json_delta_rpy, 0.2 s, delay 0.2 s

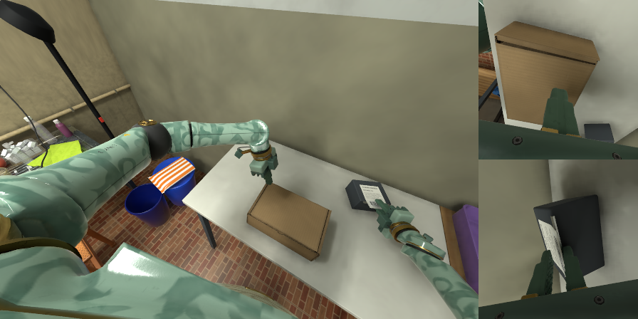R 591 -385 83, 91 18 -38, -37 -8 -92, 16. L 490 46 177, -8 -33 -94, 98 -21 -1, 0. Base. Camera 102 26 701, 64 23 -74, 33 -94 0

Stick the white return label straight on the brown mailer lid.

{"right": {"grip": 0.00}}
